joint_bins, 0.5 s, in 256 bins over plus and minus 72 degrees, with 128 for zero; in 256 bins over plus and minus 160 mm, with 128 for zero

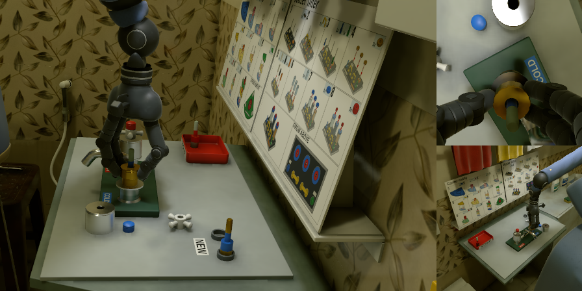R joints 131 29 -117 132 -63 23 24, 550 -88 94, 0 -1 -100, -97 25 0, 30, tips 0 -26 175, 15 26 178, -15 27 178. Torso joints 506. Camera 816 -1072 510, -9 94 -33, 99 13 10

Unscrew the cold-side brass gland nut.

130 126 125 128 131 129 38 25 128 128 128 128 128 128 128 128 128 128
